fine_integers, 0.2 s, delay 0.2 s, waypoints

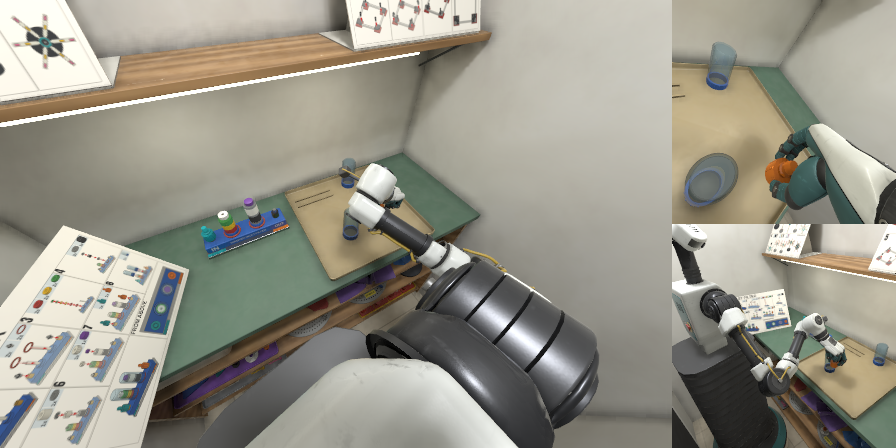R 351 -467 140, 0 0 -100, 27 -96 0, 27, tips 15 24 124, 24 65 126, 6 68 125, -9 40 58, -21 41 53. Base. Head -38 50. Camera 56 -53 669, 50 -39 -77, -62 -79 1
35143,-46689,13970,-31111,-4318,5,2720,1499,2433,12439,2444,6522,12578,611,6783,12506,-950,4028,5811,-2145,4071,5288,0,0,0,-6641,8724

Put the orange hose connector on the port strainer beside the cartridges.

44234,-42771,18285,-30041,-9189,121,1353,1578,3460,12213,2350,5971,12447,602,6442,12390,-950,4102,5690,-2137,4134,5160,2,8,-14,-6611,8727
